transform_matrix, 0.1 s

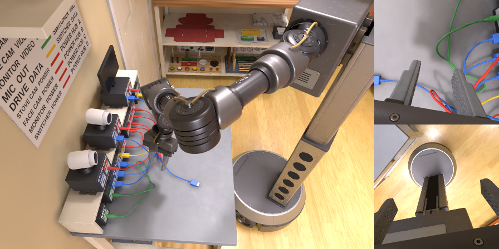R 293 -119 512, 0 0 -100, 0 -100 0, 110. L 310 627 142, -5 38 -92, 99 14 0, 42. Base. Camera -54 916 924, 39 -50 -78, -80 -60 -1
right matrix: 1.000 0.000 0.001 0.293 0.000 -1.000 0.001 -0.119 0.001 -0.001 -1.000 0.512; gripper: 0.110
left matrix: -0.134 0.990 -0.053 0.310 0.912 0.144 0.385 0.627 0.388 0.004 -0.921 0.142; gripper: 0.042
base: 0.000 0.000 0.000

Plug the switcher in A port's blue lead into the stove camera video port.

right matrix: 1.000 0.000 0.000 0.293 0.000 -1.000 0.002 -0.119 0.000 -0.002 -1.000 0.512
left matrix: -0.380 0.911 -0.157 0.291 0.839 0.411 0.355 0.609 0.388 0.004 -0.922 0.129
